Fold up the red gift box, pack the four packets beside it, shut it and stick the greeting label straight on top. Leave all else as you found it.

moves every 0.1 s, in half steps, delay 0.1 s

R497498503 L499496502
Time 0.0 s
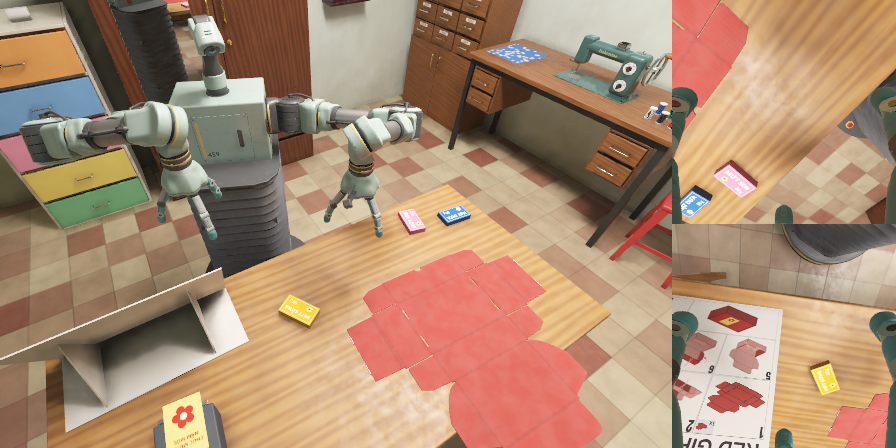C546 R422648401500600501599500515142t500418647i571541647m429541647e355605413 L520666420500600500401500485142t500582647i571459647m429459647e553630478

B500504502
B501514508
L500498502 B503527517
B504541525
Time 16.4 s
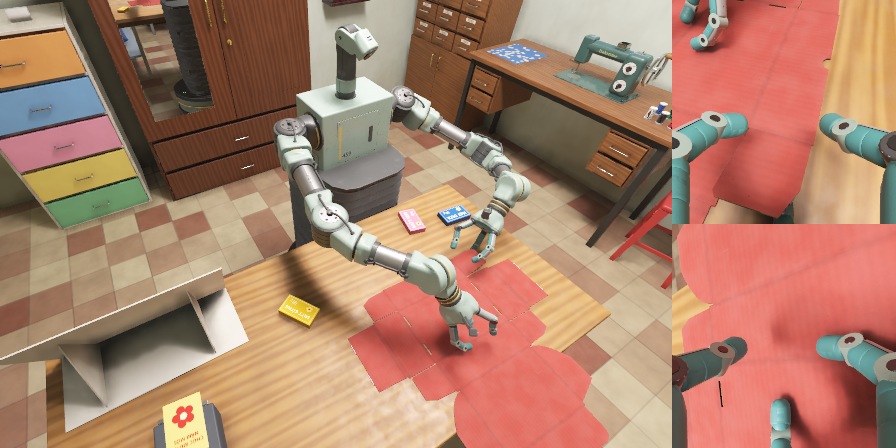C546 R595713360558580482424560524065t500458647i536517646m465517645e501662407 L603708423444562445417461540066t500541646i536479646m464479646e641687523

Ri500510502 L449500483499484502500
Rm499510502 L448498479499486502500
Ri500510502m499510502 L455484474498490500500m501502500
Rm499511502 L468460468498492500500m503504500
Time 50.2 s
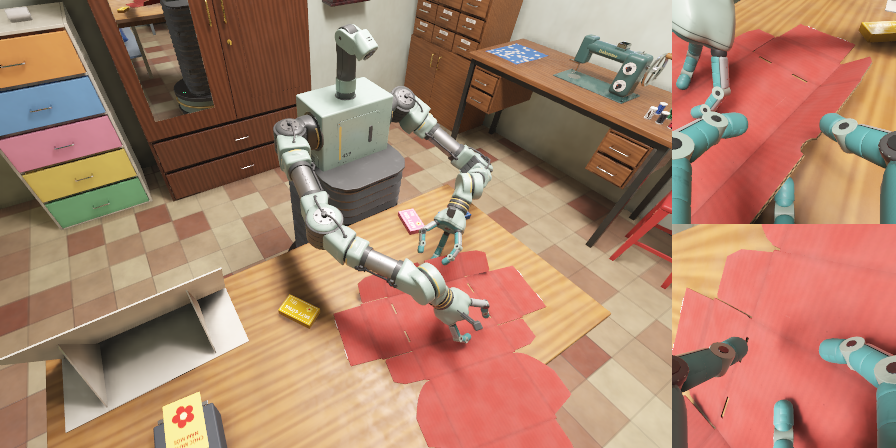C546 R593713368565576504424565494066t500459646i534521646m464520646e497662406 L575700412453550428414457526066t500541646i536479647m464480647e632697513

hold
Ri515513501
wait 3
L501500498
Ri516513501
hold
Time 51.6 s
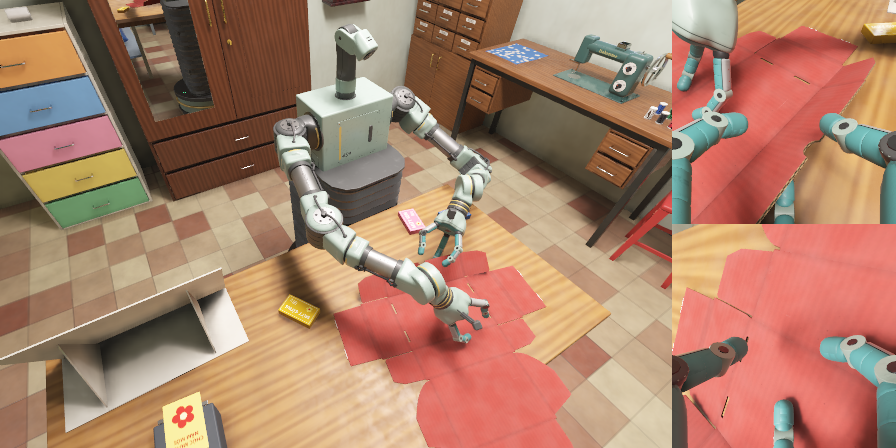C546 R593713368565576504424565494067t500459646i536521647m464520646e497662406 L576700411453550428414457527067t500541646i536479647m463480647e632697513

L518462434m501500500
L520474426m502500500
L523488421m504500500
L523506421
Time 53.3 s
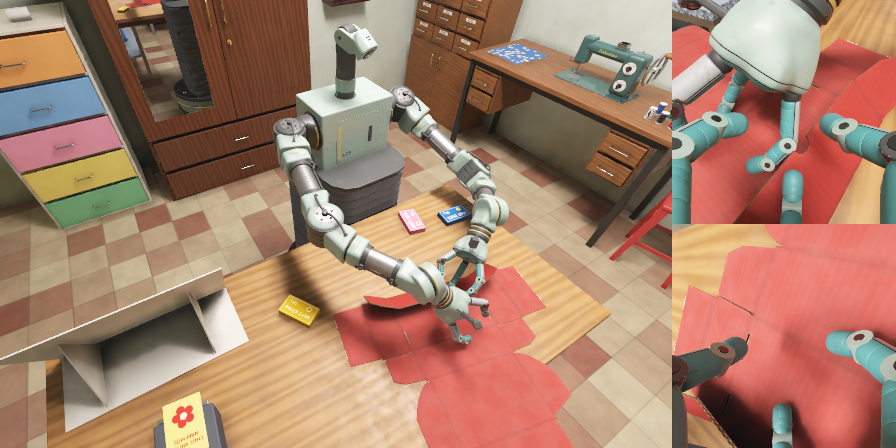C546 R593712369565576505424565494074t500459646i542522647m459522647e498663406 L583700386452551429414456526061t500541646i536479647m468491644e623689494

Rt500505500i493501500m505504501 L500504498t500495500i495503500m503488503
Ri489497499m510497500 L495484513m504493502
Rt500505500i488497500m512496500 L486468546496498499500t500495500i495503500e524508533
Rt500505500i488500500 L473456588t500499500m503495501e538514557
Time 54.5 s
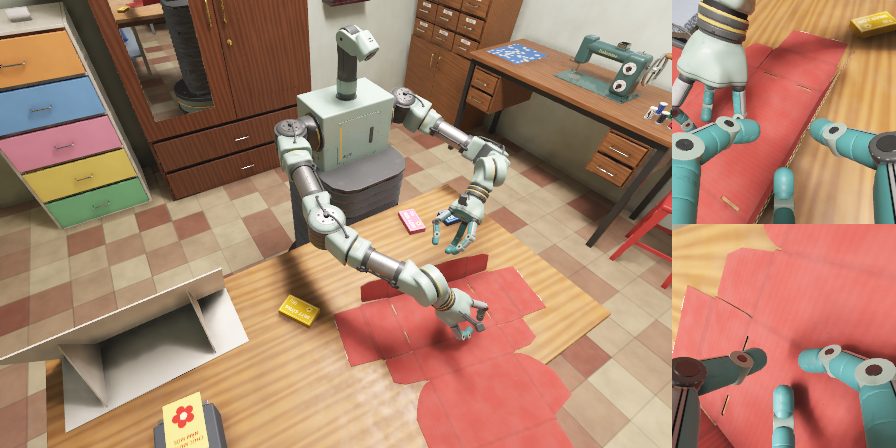C546 R593710368564577507424564492039t500472646i524514646m476513646e499660406 L581684408450562439414471542048t500533646i527484646m472484646e636675504

R450434530471448509500 L526514498510568438500
R435438540464436512500 L524514498510568438500
R430438545460430513500 L522514497510568438500
R429438547460428513500 L522514499510566438500
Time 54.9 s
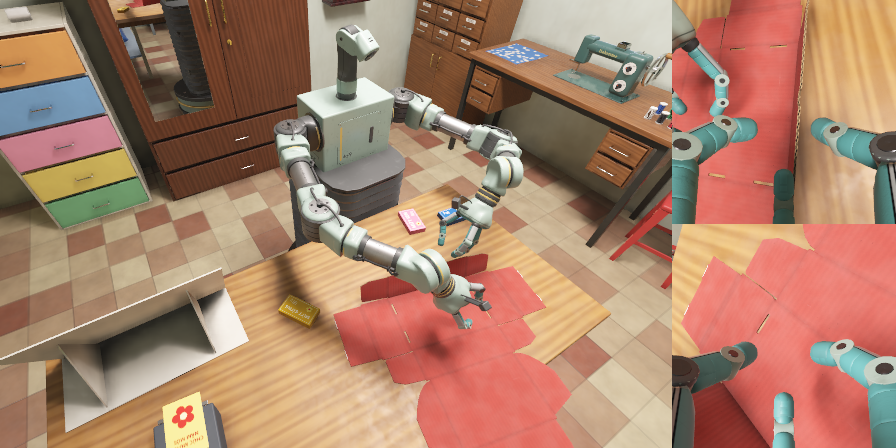C546 R587699371559580511427558465050t500467646i528517647m471517647e493652404 L586687409456581462430495572050t500533646i529484646m471483647e634658495

R429444549460428513500 L520514499510560444500
R430450551460426513500 L518512500508550455500
R430464553458426514500 L512508499505534468500
R429480556458426514500
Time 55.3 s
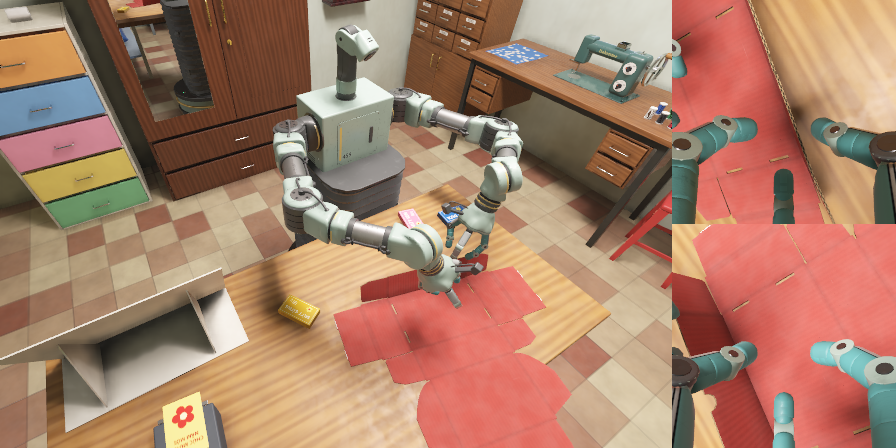C546 R575690378547587513446541426050t500467646i529517647m471517647e484642402 L590690409474595481460508591050t500533646i529484646m471483647e627645487

R427498556458426516500
R427506558458426516500
R428510560458426516500
R429510557460428513500 L499498504500500500500
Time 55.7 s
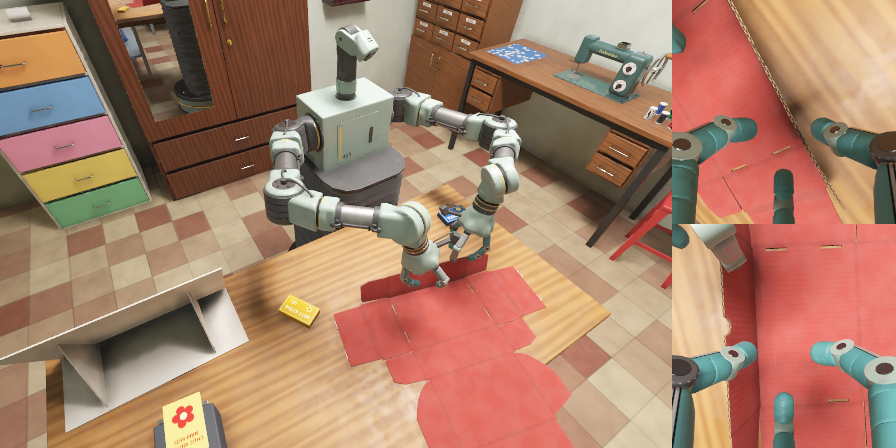C546 R563688387535593509481516403050t500467646i529517647m471517647e474635402 L591691409480597483468510594050t500533646i529484646m471483647e625642485

R436510552464436512500
R448508543472448511500
R466504530481464506500
L500498502
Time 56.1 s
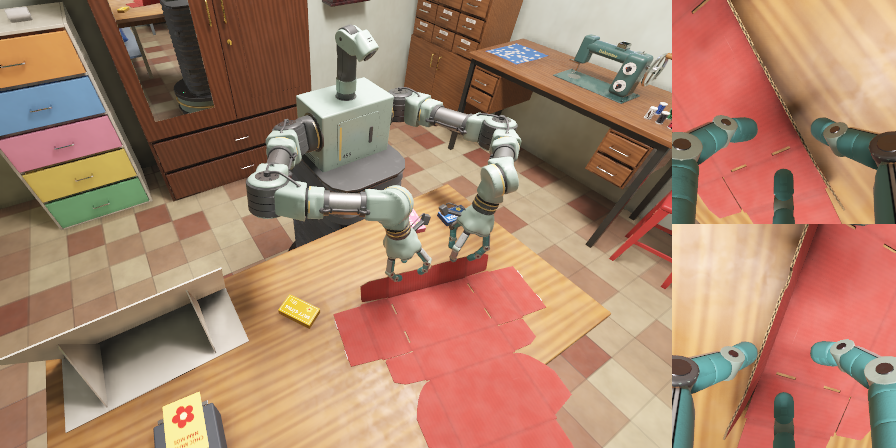C546 R552690395528596500519494402050t500467646i529517647m471517647e465631403 L591691409480597484468510594050t500533646i529484646m471483647e625642485

hold
hold
hold
hold
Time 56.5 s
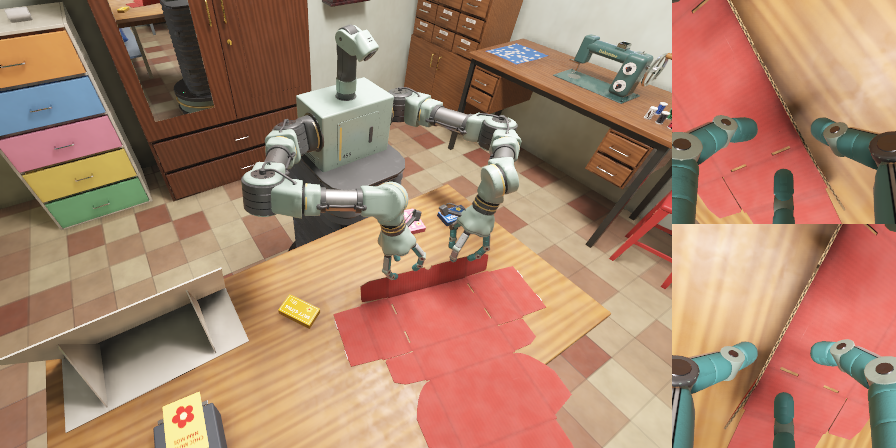C546 R549691396526596498527491404050t500467646i529517647m471517647e464631403 L591691409480597484468509594050t500533646i529484646m471483647e625642485

hold
L499496504
R503498503 L499496506
hold
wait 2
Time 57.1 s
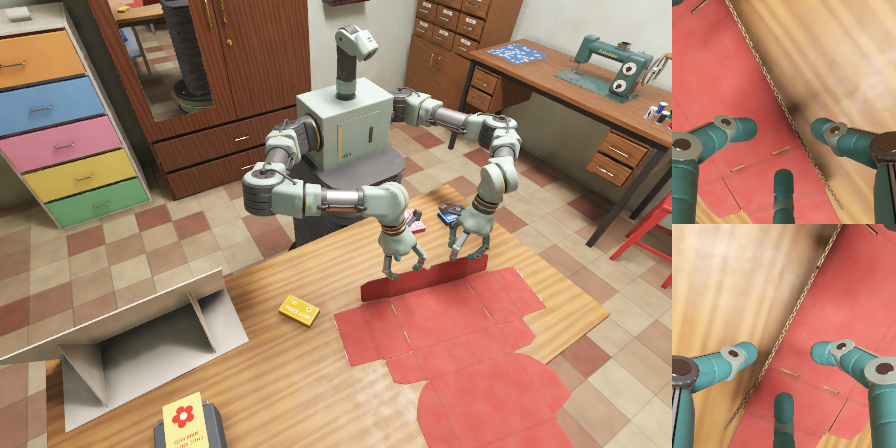C546 R550691396526596498527491404050t500467646i529517647m471517647e464631403 L591691409480597484468509594050t500533646i529484646m471483647e625642485

hold
R497516507t500505500i495497500m505497500 L497516507t500495500i497502500m505503499
R498536509 L496538509m505503499e504536499
R497558507t500505500m505497500 L497558507i497502500m504503500
R500564500t500505500i495497500m505497500 L500566500t500495500i497502500m504502500
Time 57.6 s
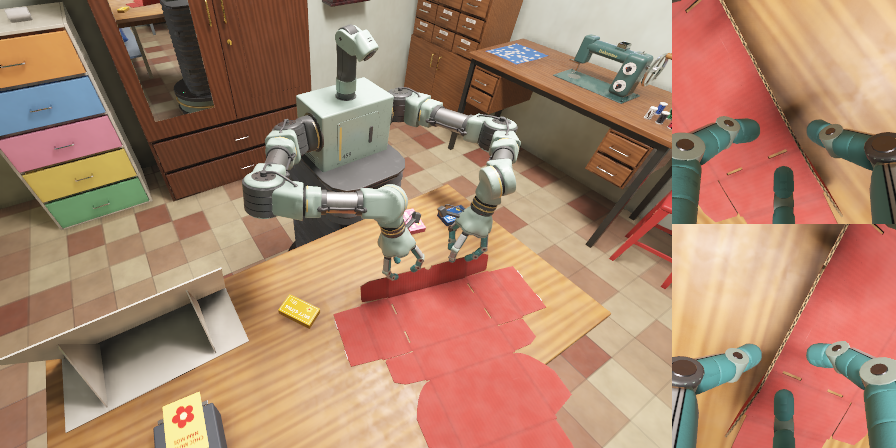C546 R549694397526596498527491404042t500471646i525514647m475514647e464632403 L591694410480597484468509594043t500529646i526485646m475485646e626644486

R501562494t500505500i495497500m505497500 L503560493i497502500m503502500
R502552491t500505500i495497500m505497500 L504552491t500496500i497502500m504502500
R503532493t500505500i495497500m505497500 L501532494t500495500i497502500m504502500
Rt500505500i495497500m505497500 L500516498i497502500m504502500
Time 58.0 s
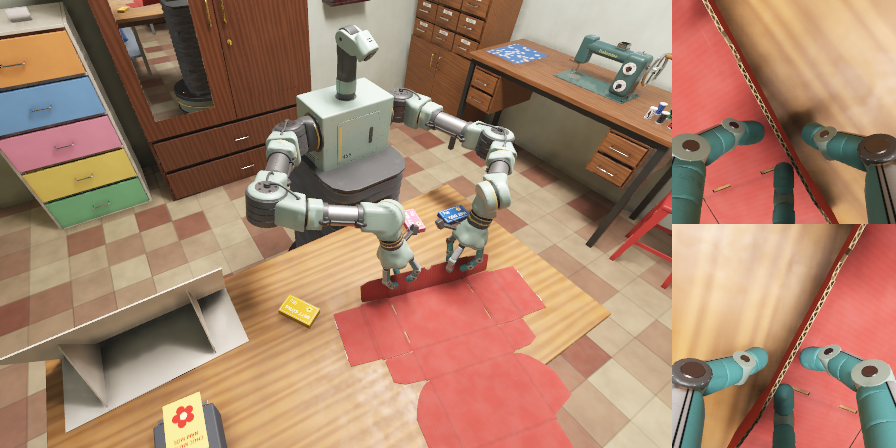C546 R550705396526597498527491404029t500477646i519511647m481511647e464638402 L591704408480597484468509594034t500524646i523487646m479487646e626651485

R500502500t500505500i495497500m505497500 Lt500496500i497502500m504502500
Rt500505500i495497499m505497499 Lt500496500i496502500m504503500
Rt500505500i495497499m506497499 Lt500496500m504503500
Rt500505500i495497500m505497500 Lt500496500i496502500m504503500
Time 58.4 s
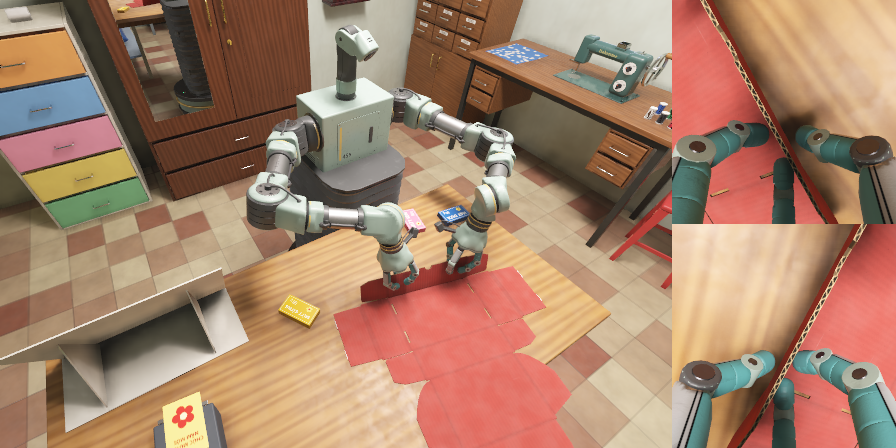C546 R550706395526596498527491404017t500483646i514508647m486508647e465639401 L591706408480597484468509594024t500519646i519489646m483490646e625652485

Rt500505500m504497500 Lt500496500i496502500m504502500
Rt500505500i496498500m504497500 Lt500496500m504502500
Rt500499500i495497500m505497500 Lt500496500i496502500m504502500
Rt500499500m505497500 Lt500496500i496502500m504502500
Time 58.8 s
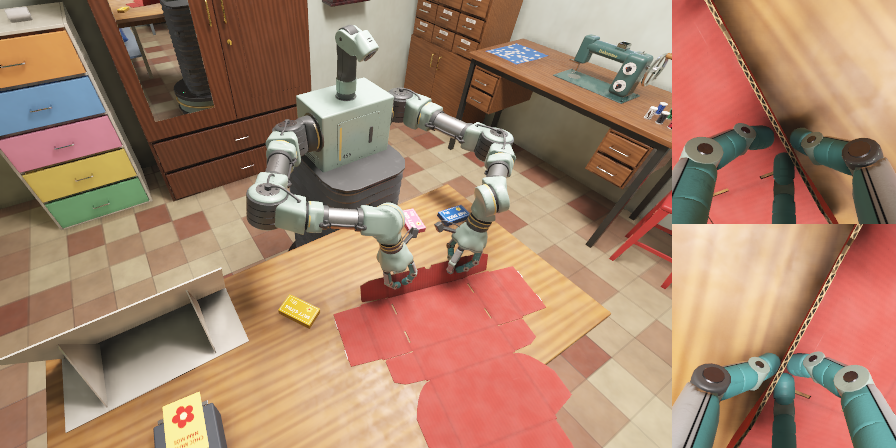C546 R550706395526596498527491404007t500488647i509505647m490506647e465639401 L591706408480597484468509594015t500514646i515491646m488493647e625652485

Ri495497500m506496499 Lt500495500m504503500
Rt500505499i497498498m504497497 Lt500501500i496502500m504503500
Rt500509496i492495494m509494493 Lm505503500
R499498506t500513494i487493491m514492490 L499498506i496502500m506504499
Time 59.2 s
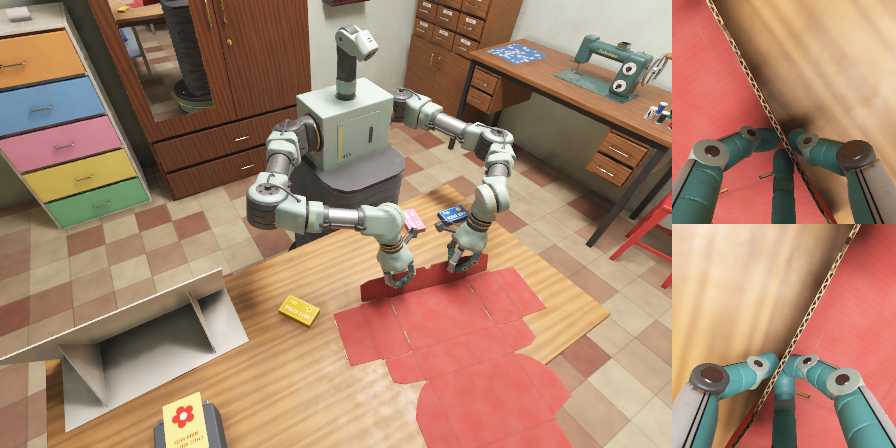C546 R550706395526596498527491404003t500487647i506503647m493504648e465639401 L591706408480597484468510594008t500513647i511493646m491494647e625652485

R498496519500496500500i487493491m514491490 L495498524500496500500i496502500
R497496533500492500500t500512494 L492496547500492500500i496502500
R495496550500488500500 L489496568500490500500i496503500
R496496561500488500500 L487496579500488500500t500499500i495503500
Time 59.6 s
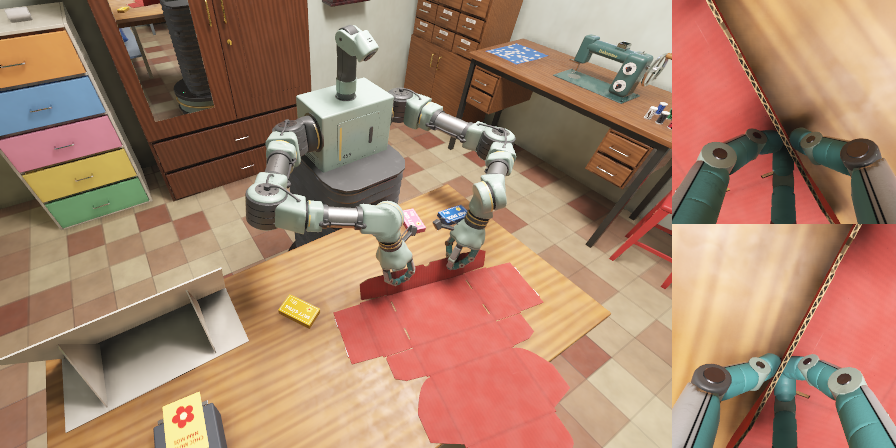C546 R549706398526596499529491405001t500489647i506503646m494504646e464639401 L590706412480597483466510594004t500514647i508495647m494496648e627653487

R495496565500486500500 L484498584500486500500t500495498i495503497m506504496
R495498565500486500500 L485498586500486500500t500491496i491505493m512507493
R493498565500484500500e502502500 L485498586500486500500t500488494i487507490m516509489e534516548
R493498567500486500500e506494501 L485498586502486501500
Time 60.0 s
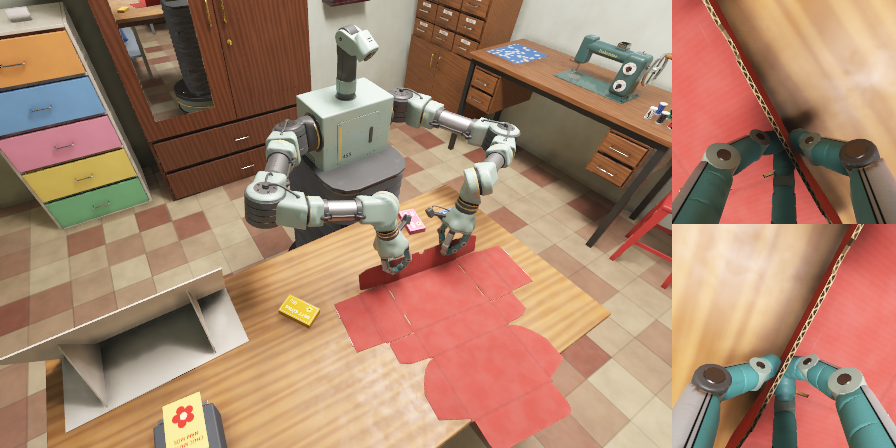C546 R548706408526596500537490407000t500489647i506503646m494504646e464639402 L588706425482597481459510591001t500512646i506497646m495497647e634653495

R493498567500486502500e510494500 L485498586502486501500
R493498565500486502500 L484498584500486502500m515509490
R493498559500486502500 L485498577500488500500
R495500550500488500500 L487498567500488500500
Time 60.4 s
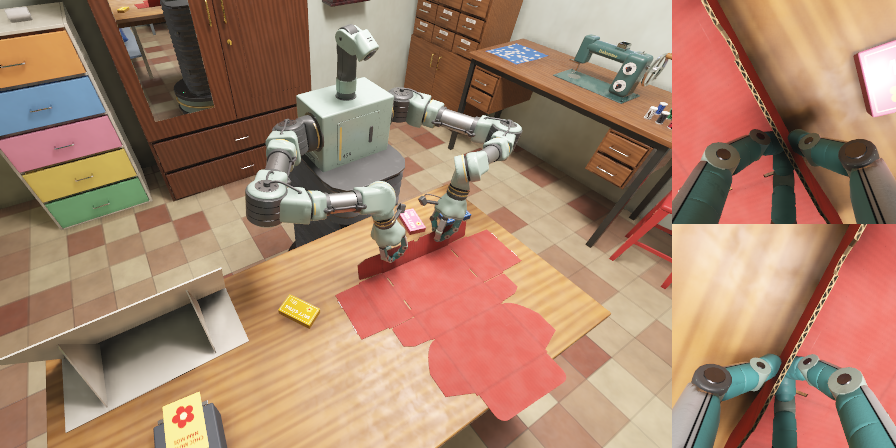C546 R547706419526597502544490411000t500489646i506503646m494504646e464637402 L585706439483596480452510587000t500512646i506497646m495497647e639656504

R497500531 L492498545
R498498517
hold
hold
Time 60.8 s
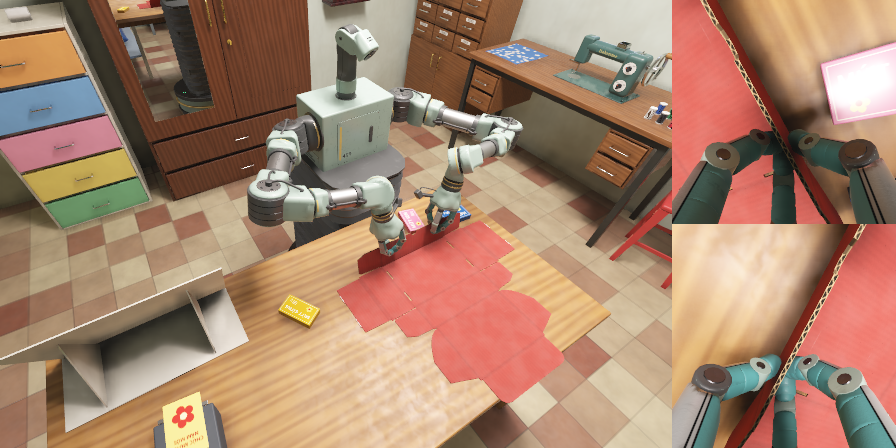C546 R547706424526597503548490413000t500489646i506503646m495504646e466637402 L584706446484596479448510585000t500512646i506497646m495497647e642656508

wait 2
Rt500508496i490494494m510493494 Lt500492496i490505494m511507493
Rt500503499i497498498m503498498 Lt500497499i497502498m504502498
Rt500499500i501500500m499500500 Lt500501500i501500500m499500500
Rt500498500i502501500m498501500 Lt500502500i502499500m498499500
Rt500497500i503501500m497501500 Lt500503500i503498500m497498500
Rt500496500i504502500m496502500 Lt500504500i503498500m496498500
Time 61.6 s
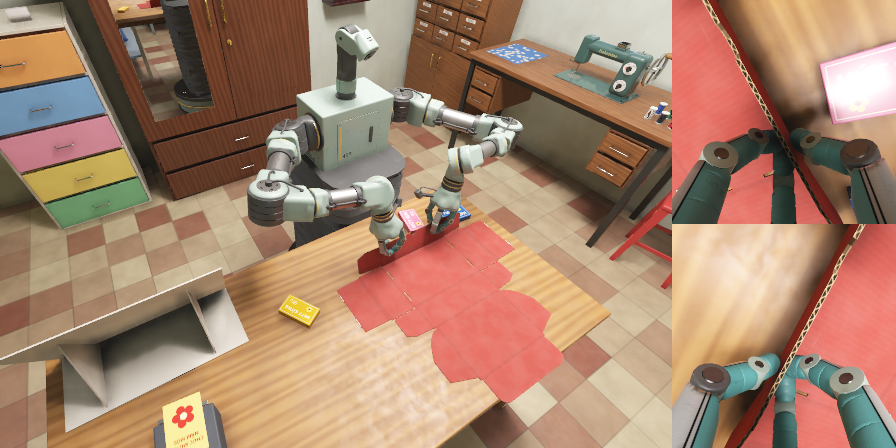C546 R547706424526597503548490413004t500487647i507504646m493505647e466637402 L584706446484597479448510585004t500514647i508497646m494496647e642656508

Rt500489500i511507500m488506500 Lt500512500i511493500m486492500
Rt500481500i518511500m482510500 Lt500519500i517489501m480489500
Rt500476499i523513500m477513500 Lt500524500i523486501m476486500
Ri519511500m481510500 Lt500517500i518489500m481490500
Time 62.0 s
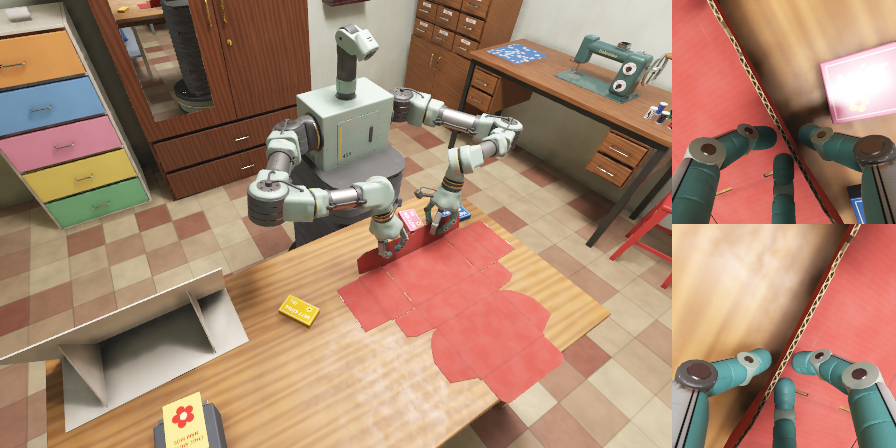C546 R547706424526597503548490413026t500476647i517510646m483510646e465637402 L584706446484597479448510585028t500526647i517491646m483490647e642656508

Rt500491500i512507500 Lt500508500
hold
hold
Li501499500
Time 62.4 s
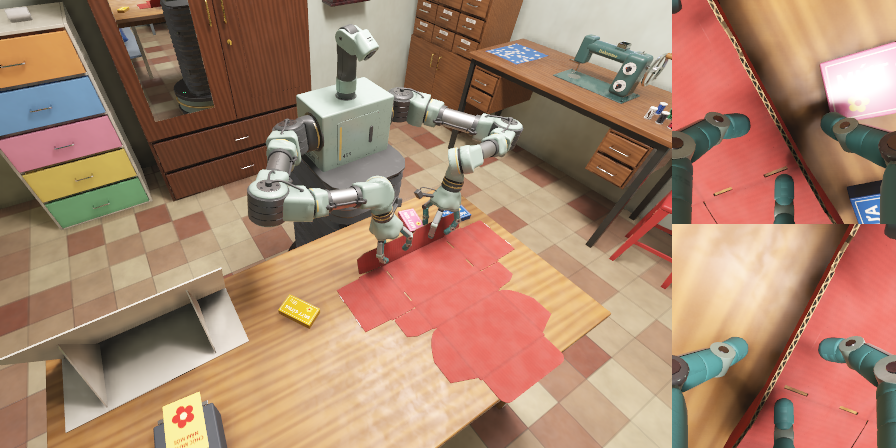C546 R547706424526597503548490413066t500459647i535520646m465520647e465637402 L584706446484597479448510585066t500542647i535480646m465480647e642656508

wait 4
R499494502 L499494502
R496478507 L496474507
R493456514 L491450514
R492434518 L490426521500498500500
R495424515500500498500 L496418517500494502500
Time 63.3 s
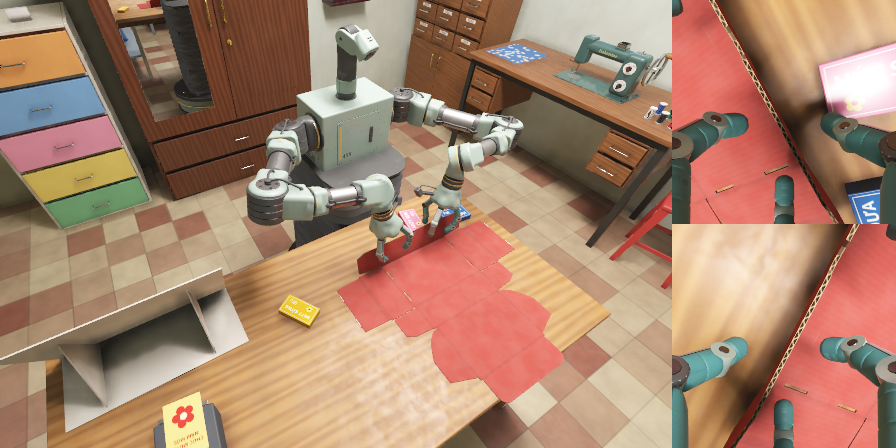C546 R546703425526597503548490413066t500459647i536521646m464520647e465636402 L584703447484597479448510585067t500542647i535480646m464480647e642654508

R518430490498502492500 L524430488498482509500
R547446456497508486500 L555448454496466517500
R578464422495512479500 L585468423493452524500
R599478403494516475500 L600478409492446527500e507528513
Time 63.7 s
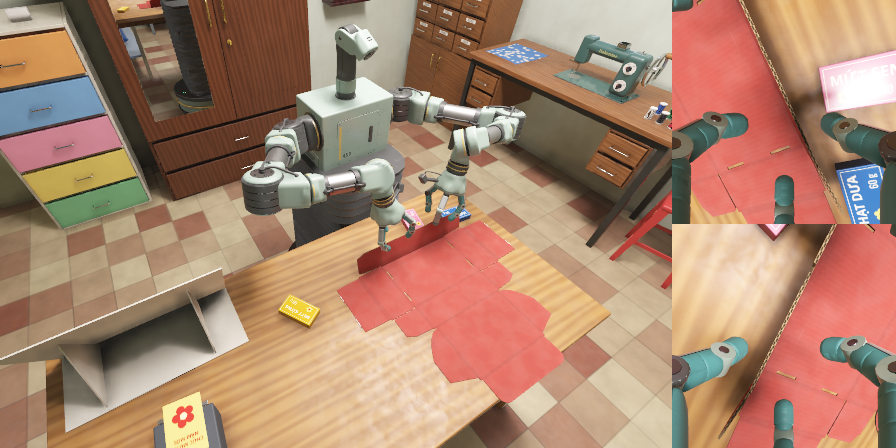C546 R548692424529596502546488412066t500459647i536521646m464520647e464630403 L586691446482596477441508580067t500542647i535480646m464480647e643648510

R605486396494516473500 L605482404492444527500e503532505
R607490393491518471500 L603484404490444527500
R604500392491518471500 L603492404490444527500
R604510392491518469500 L601506405490444527500
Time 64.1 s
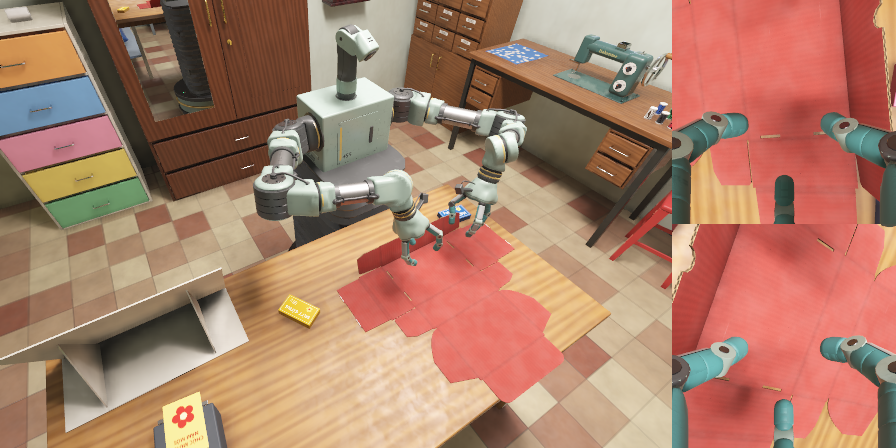C546 R566689407542591497536480409067t500459647i536521646m464520647e471634402 L603688430476591466418500558067t500542647i535480646m464480647e644653512

R604526392491516471500 L601522405491444525500
R605538394491516471500 L599538405491444525500
R603550396491516471500 L598548408491444525500
R602554398491518471500 L596552408489444525500
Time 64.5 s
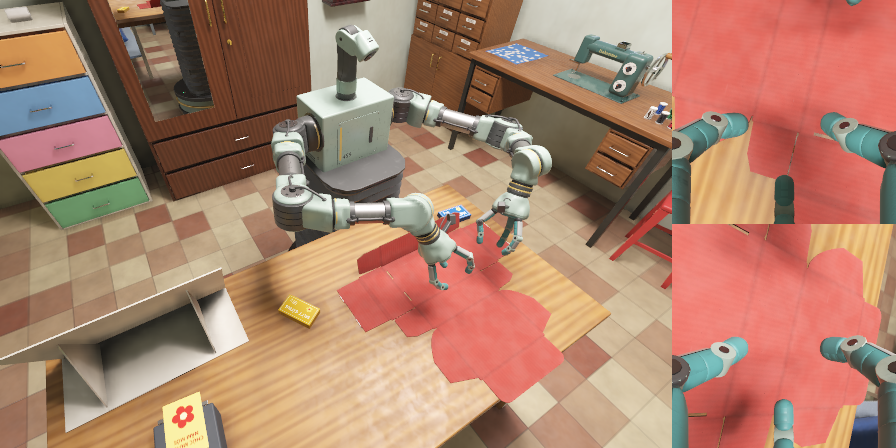C546 R584692389555583489523472407067t500459647i536521646m464520647e481642402 L620690414475586455405488529067t500542647i535480646m464480647e642658508

R598556401491518471500 L594554408489446525500
R593554405492516473500 L590552411491448523500
R576544421493512477500 L575544425492456518500
R556534442494510483500 L555532444495466513500
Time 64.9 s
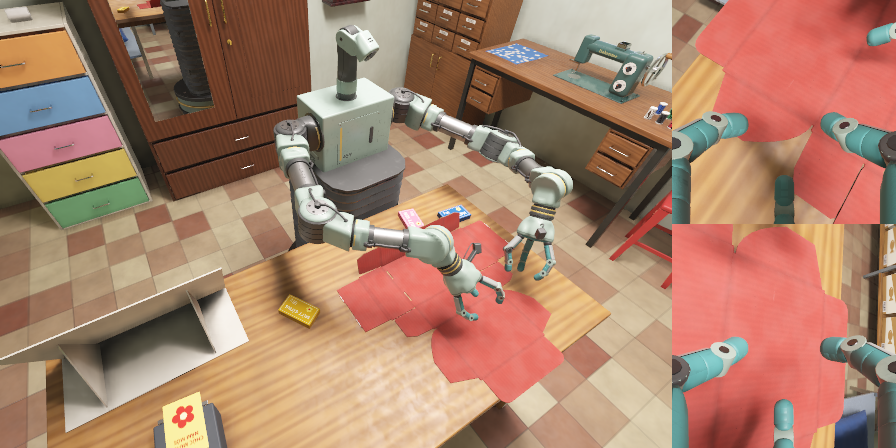C546 R601701372566573480510466407067t500459647i536521646m464520647e495655404 L637699398478580443403474500067t500542647i535480646m464480647e637664500

R532518468 L530518468496480507500
R513506487497504495500
hold
hold
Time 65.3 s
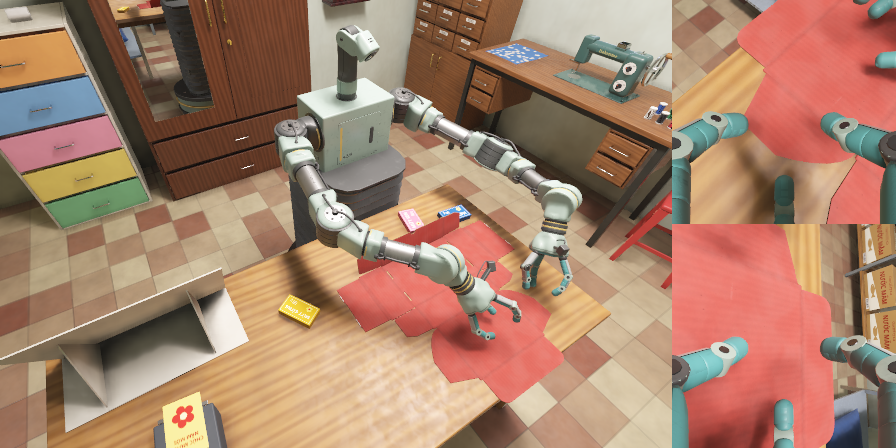C546 R609706364570568476503463407067t500459647i536521646m464520647e503661408 L645704391482577439406468487067t500542647i535480646m464480647e632666494

hold
hold
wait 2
R495496505 L494496501
hold
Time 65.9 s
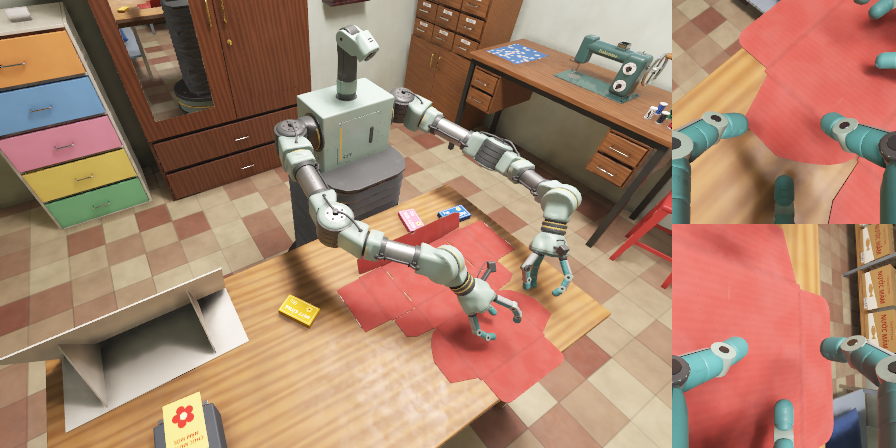C546 R609706364570567475503463407067t500459647i536521646m464520647e503661408 L645704390483577438406468487067t500542647i535480646m464480647e632666494

hold
hold
R497498503
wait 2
R497510503 L494508499
R497522503 L491520496
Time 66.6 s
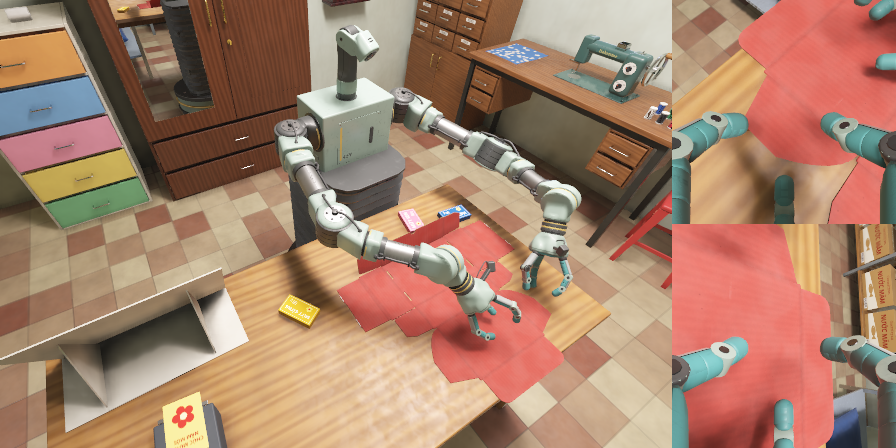C546 R609706364570567475503463407067t500459647i536521646m464520647e503661408 L645704390483577438406468487067t500542647i535480646m464480647e632666494

R497534503 L488532491
R497538503 L487534489
R497538505 L486524485
R497534505 L484512483
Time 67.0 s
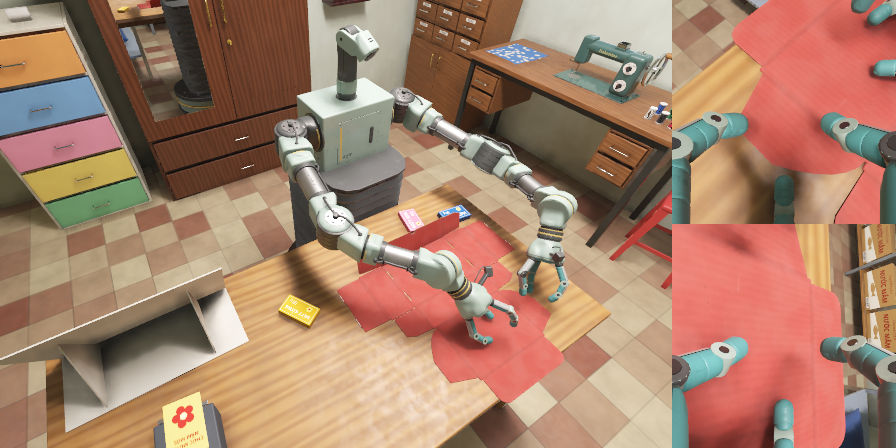C546 R609712364570567475503463407066t500459647i536521646m464520647e503664408 L643709388482577438406468487067t500542647i535480646m464480647e630668492

R495528503 L483502479
R496526501 L485500479
Rt500495501 L488502482
Rt500493501 Lm503502500
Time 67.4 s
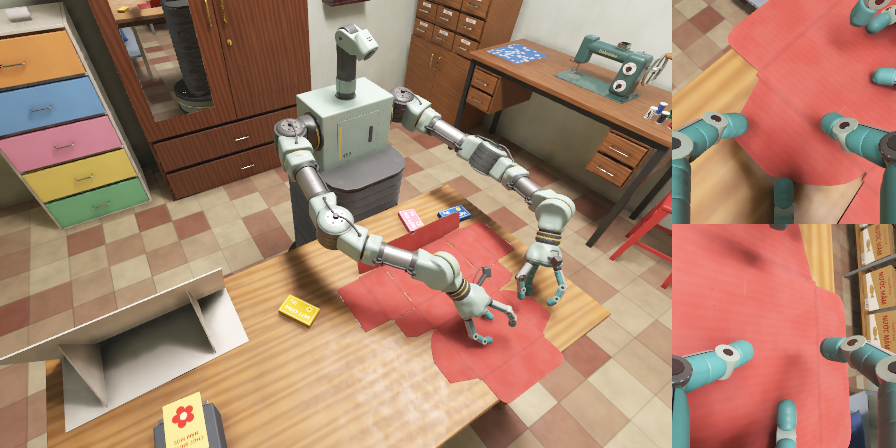C546 R609713365571566475502463407063t500464645i536521646m466523646e504666408 L642710386483577438406468486069t500542647i535480646m462477647e627668488

Rt500491502m497497501
Rt500490502 Lm504504500
Rt500489502m496496501 Lm505504500
Rt500488502m495496501 Lm506505500
Rt500487503 L490500492
Rt500487503m494496501 L490494492m507506500
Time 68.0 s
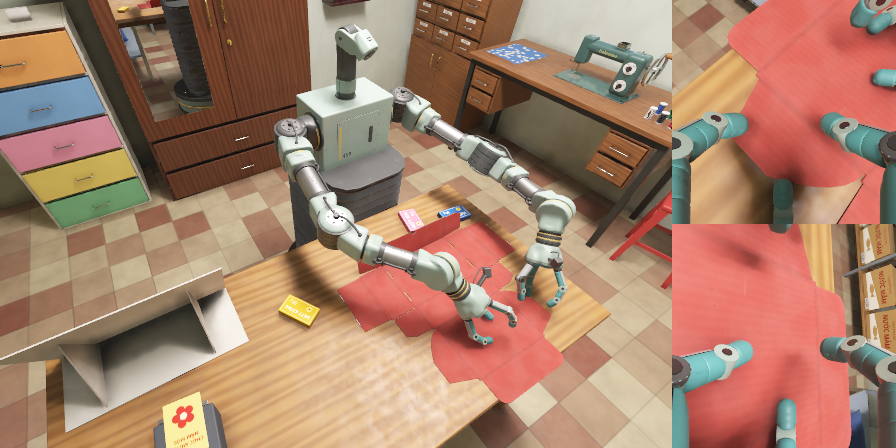C546 R609713365571566475502463407063t500463645i536521646m467522646e504666409 L642710385483578439406469486069t500542647i535480646m461477646e625667486

Rt500486503 L489484490
Rt500485502 L488476491m508507500
Rt500485502m493497500 L483466490m510509499
Rt500484502 L479458490m512510499
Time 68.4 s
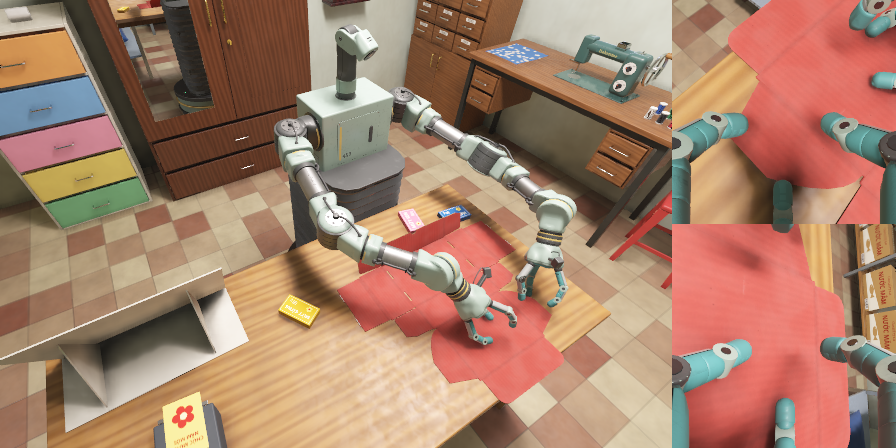C546 R609713364571566476502463407063t500462646i536521646m466520647e504666409 L641708385483578439406469486071t500542647i535480646m459475647e625666486

Rm492498500 L475456487m513512498
Rt500483502m492498501 L472456486m514513498
Rm492498501 L473466488m515515497
Rt500482502 L477478489m516516497
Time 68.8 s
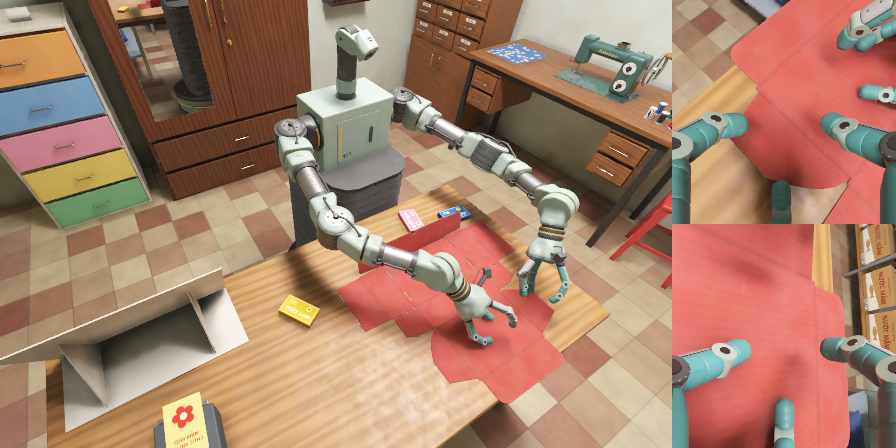C546 R609713364571566475502463407064t500462646i536521646m466520646e504666408 L640702384484578439406469486072t500542647i535480646m459474648e626663486

Rt500482502m491498501 L489494498497500503500m515515496
Rt500481502m491499501 L505506511495500503500
L518514523489502505500e526536533
Rt500481502m490499501 L523518528483504506500m503502500e529552547
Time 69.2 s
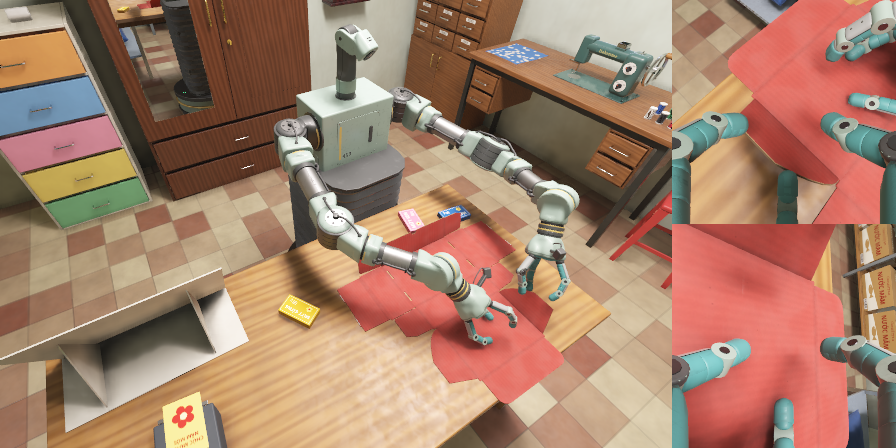C546 R609712364571566475502463407064t500461646i536521646m466519646e504666409 L638700384483577439406469486060t500542647i535480646m471487644e626662487

Rt500481502m490500501 L523522530477504507500m493493502
L520526526475504508500m490491503
Rm489501501 L515530521479504507500m491491502
L511536514487502505500
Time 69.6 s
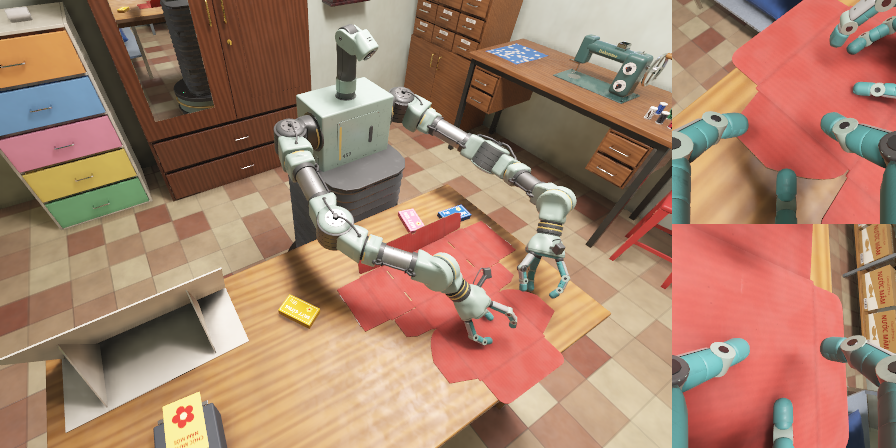C546 R609712364571566475502463407064t500460646i536521646m466519646e504666408 L641703388479569431407464492062t500542647i535480646m470484645e632671495

Rm489502501 L506532507492502502500
hold
hold
Rm488503501
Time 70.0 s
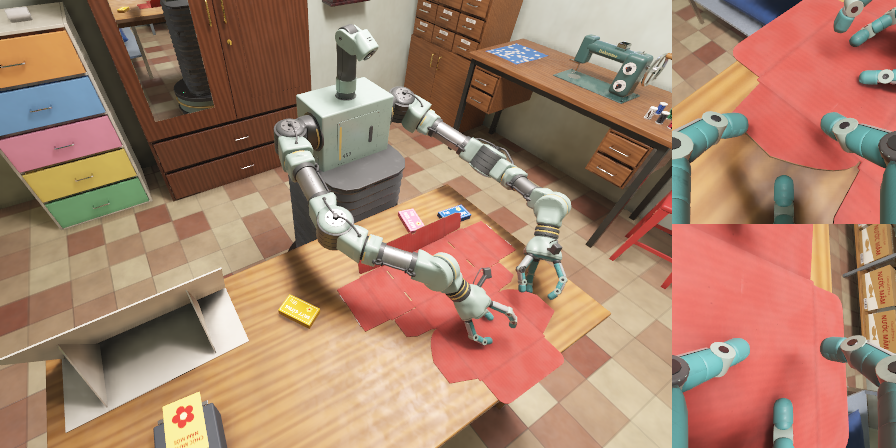C546 R609712364571566475502463407064t500460646i536521646m466519646e504666408 L643708390477564427408462496066t500542647i535480646m465480646e632677499

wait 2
Rm488503501 L498500500
hold
Rm487504501 L500502500
L500502498
hold
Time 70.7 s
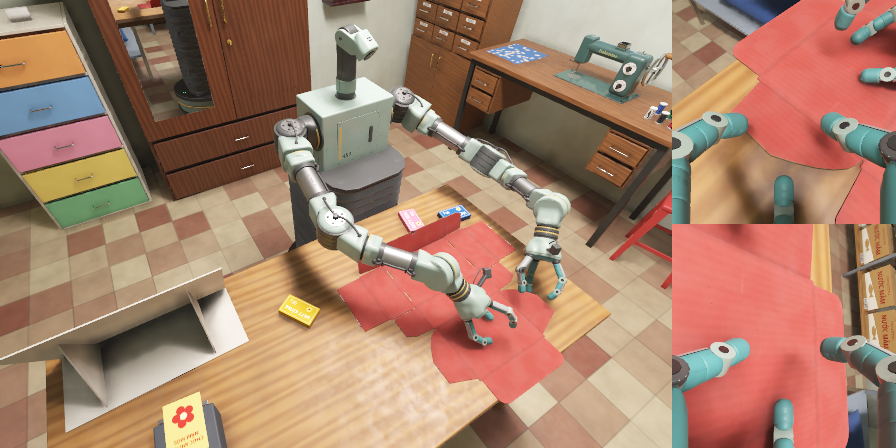C546 R609712364571566475502463407065t500460646i536521646m465520646e504666408 L643709390477564427408462496066t500542647i535480646m465480646e632677499

hold
L500500500
hold
Lm499500501
L495500497499500502500m499499501
Rt500482501m487504502 L489502490495502503500
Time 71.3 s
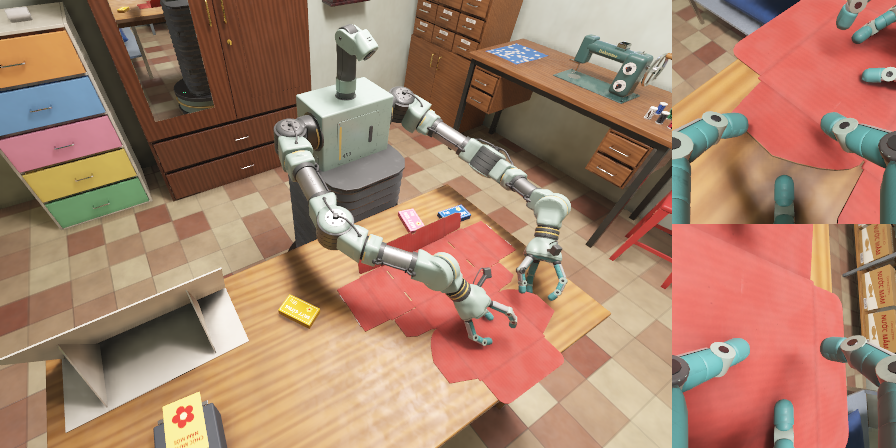C546 R609712364571566475502463407065t500460646i536521646m464520646e504666408 L643709389477564427408462496066t500542647i535480646m464480647e632677498

L481502480493502504500
L477502472
L476502467
L475502465
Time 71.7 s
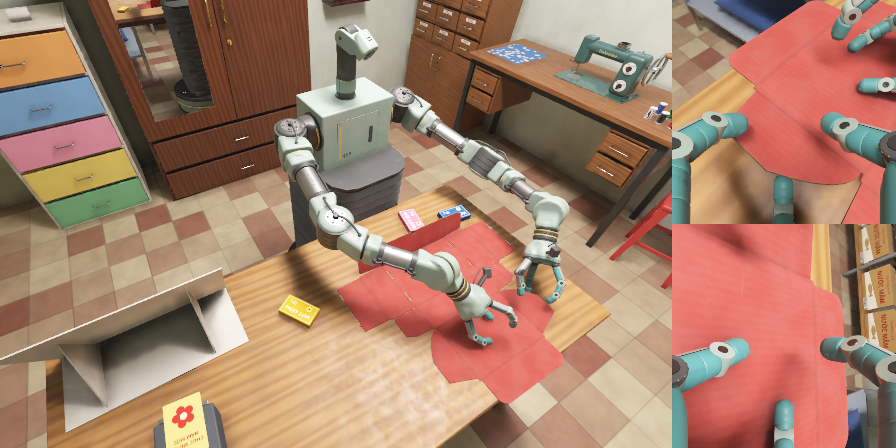C546 R609712364571566475502462407066t500460646i536521646m464521647e504666409 L641709386475562425408461498066t500542647i535480646m466479647e631677496

R497516505 L479504470m498499500
R497494505 L487504480m497499500
R493470506
R488448509t500489501m493501500
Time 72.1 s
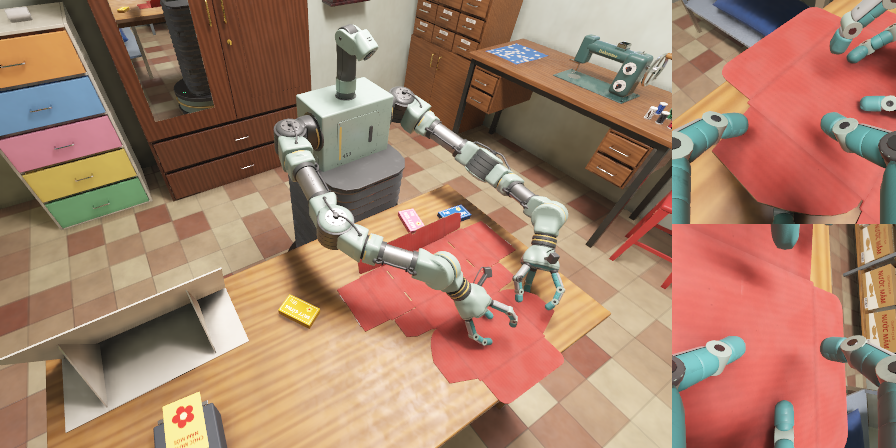C546 R609712364570567475502463407073t500454647i536521646m460523648e504665408 L638709382475562425408461498066t500542647i535480646m466480647e627676491

R469438526500496500500t500510499i493496498m512493497 Lm497498500
R438450553500486500500t500527496i481489495m529486493
R407472577500478500500t500500499i501501500m501502499 Lm496497500
R388488594500474500500t500498501i507504502m496503501 L494502501m496496500
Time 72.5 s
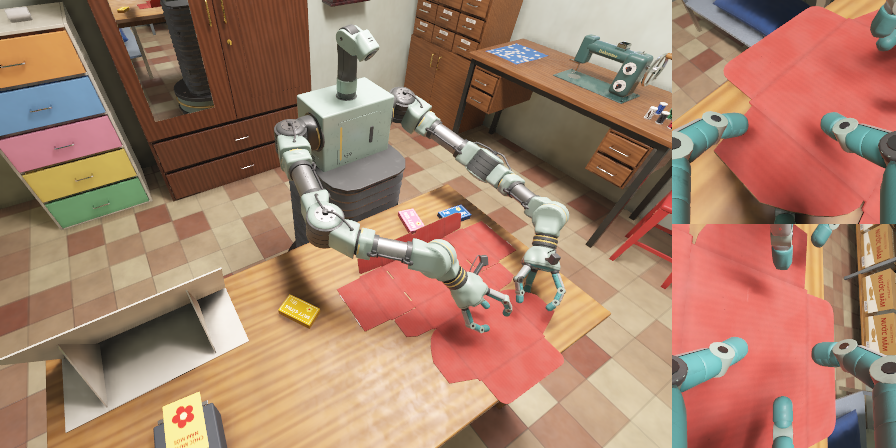C546 R603704369571567478506463407049t500464645i525515644m473515645e497660405 L639709381475562426408461497066t500542647i535480646m465481646e627676491

R382492601500472500500t500498501i508505503m493504502
R379496606500470500500t500503500i505503501m498501500
R381502608500470500500t500502500
R381510606502470500500m499501500
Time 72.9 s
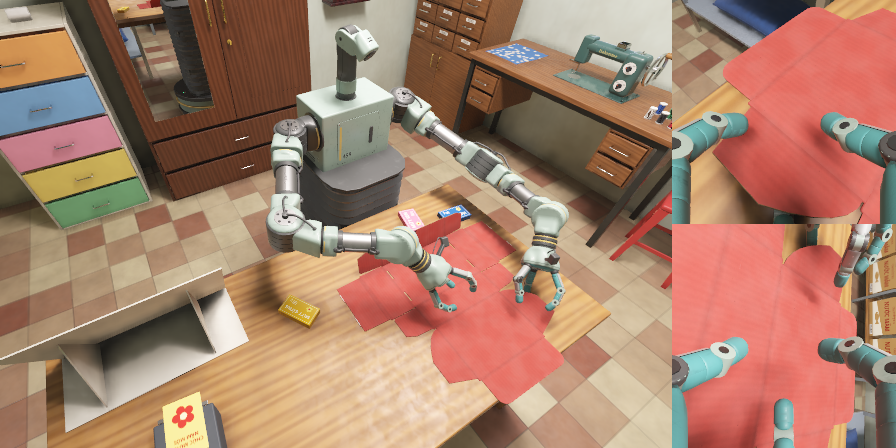C546 R584702385574567488520462410065t500459646i534520647m465520646e474658401 L638709381475562426408461497066t500542647i535480646m465479646e627676491

R386520602502470501500
R398530591502474501500 Lm496497501
R419538574500478502500
R449544547500486500500
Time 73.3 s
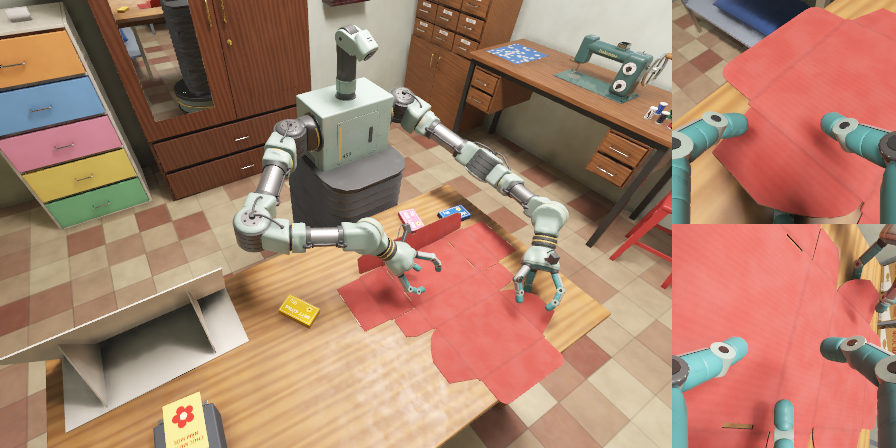C546 R566706401574567500534463414067t500459647i536521647m464520646e454660402 L638709381476562426408461497067t500542647i535480646m465479647e627676491

R477546524 Lm496498500
R494546510
R499538502 L495504497
R498528500 L484504485496502501500
